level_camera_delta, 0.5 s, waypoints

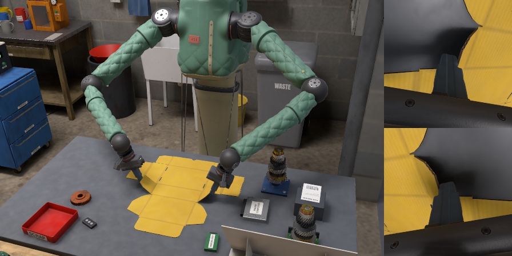R -295 1168 1512, 36 93 -11, -88 37 28, 0. L 45 1167 1403, -36 93 12, -88 -38 28, 0. Base. Camera 2032, -2 51 86, 100 4 0

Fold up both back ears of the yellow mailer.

R571492476497500492500 L427492522503500508500 B500500500
